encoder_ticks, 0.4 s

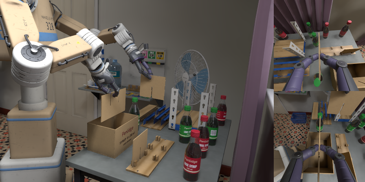R joints 19 45 -31 127 -64 -34 163, 358 -162 241, 42 52 -74, 79 -62 1, 0, tips 0 -7 145, 0 6 146. L joints 60 -2 -53 67 -53 -47 163, 544 -60 303, 51 -42 -75, -64 -77 -1, 0, tips 0 7 145, 0 -6 146. Torso joints 662. Base. Camera 263 -1095 471, 20 95 -22, 98 -20 5
2267,2558,1700,3492,1315,1665,3898,0,0,-7,145,0,6,146,2730,2023,1450,2808,1440,1508,3904,0,0,7,145,0,-6,146,662,0,0,2048

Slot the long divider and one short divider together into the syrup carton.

2237,2549,1704,3470,1354,1657,3846,0,0,16,132,0,-28,123,2730,2023,1450,2808,1440,1508,3904,0,0,-16,131,0,27,124,662,0,0,2048
